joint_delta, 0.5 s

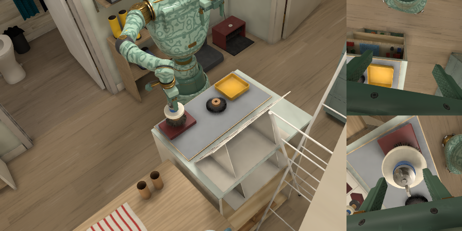R joints 106 44 -97 61 133 -113 -30, 586 -388 1078, 1 0 -100, -99 12 -1, 66. L joints 132 23 -93 119 -87 102 -118, 309 48 1187, 0 0 -100, 0 100 0, 110. Torso joints 353. Base. Camera 1481 -746 2113, -61 24 -76, 52 84 -15

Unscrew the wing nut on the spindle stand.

R501504502506500501502439 L500500500501500500501500 B500500500
